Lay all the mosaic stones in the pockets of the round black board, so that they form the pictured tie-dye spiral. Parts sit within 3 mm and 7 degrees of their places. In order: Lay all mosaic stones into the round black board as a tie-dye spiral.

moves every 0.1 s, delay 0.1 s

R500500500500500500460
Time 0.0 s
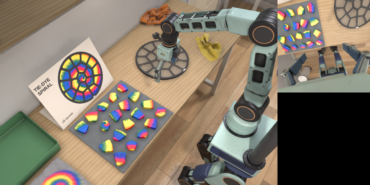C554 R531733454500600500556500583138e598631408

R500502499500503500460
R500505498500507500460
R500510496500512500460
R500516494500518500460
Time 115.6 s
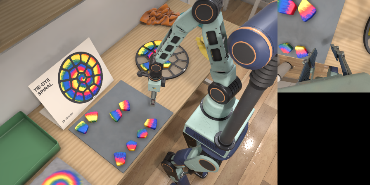C554 R518786450500600501512499599059e558639444

R485500451499490500500
R484500451499490500500
R485502454499489500500e485504489
R487504459499489500500
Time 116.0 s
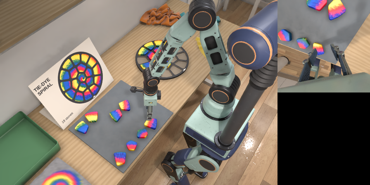C554 R511786428500600501496499600059e552639435

R489506465499490501500
R491507470499491501500
R493507479499492500500
R496507487499494500500
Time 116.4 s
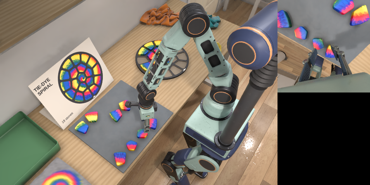C554 R506788412500600501480499598059e545642430

R497506492499496500500
R499504495
hold
hold
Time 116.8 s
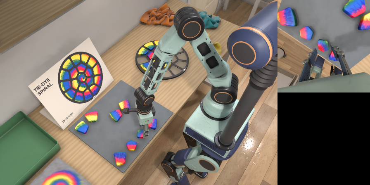C554 R505791408500600500474500597059e541644429

hold
hold
hold
R498506499
R497512499500501500500
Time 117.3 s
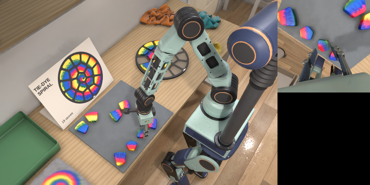C554 R505791408500600500474500597059e541644429

R498512499
R500509500
R500506500
hold
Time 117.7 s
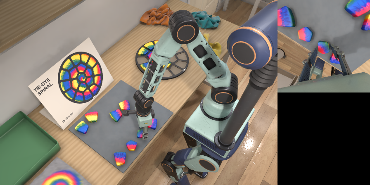C554 R504796408500600500475501597059e537647428

hold
R500500500501500501487
hold
R500500500500500500500
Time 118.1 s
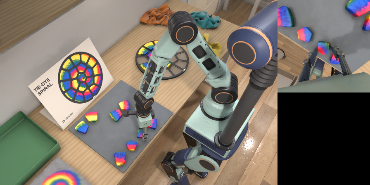C554 R504796408500600500475500597058e537647427

hold
R500500500
hold
hold
hold
